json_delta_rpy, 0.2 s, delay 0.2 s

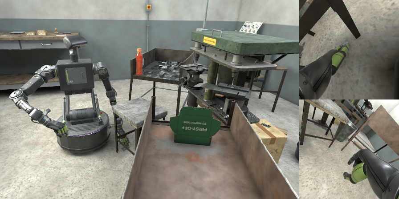R 561 -120 456, 7 20 -98, 34 92 21, 17, tips 14 24 124, 15 69 125, 6 44 74, -10 40 66, -21 39 60. L 154 337 19, -22 -8 -97, -91 -33 23, 30, tips 55 -104 75, 27 -144 97, 4 -153 102, -18 -145 97, -39 -123 85. Base. Camera 1812 61 1253, -86 30 -41, 32 95 2

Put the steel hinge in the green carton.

{"right": {"position": {"x": -0.5, "y": -0.3, "z": 0.1}}, "left": {"position": {"x": -11.1, "y": -2.3, "z": 6.1}, "rotation": {"roll": -1.3, "pitch": 3.2, "yaw": -0.4}, "grip": 0.16, "middle": {"middle_x": -1.1, "middle_y": -0.1, "middle_z": 0.9}}}
